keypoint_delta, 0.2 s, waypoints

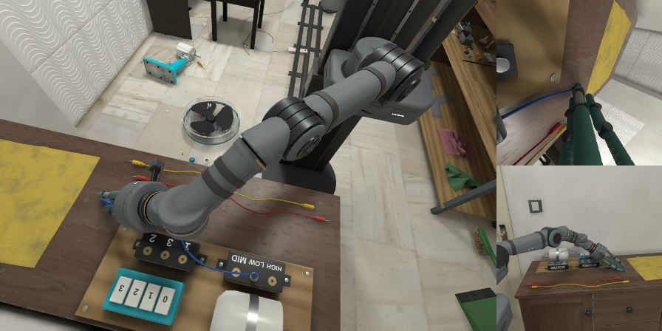R -296 565 222, -75 60 30, -60 -40 -69, 24. Camera 594, 8 85 51, 100 -9 0

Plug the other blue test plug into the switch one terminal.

R497505500502502500501502500
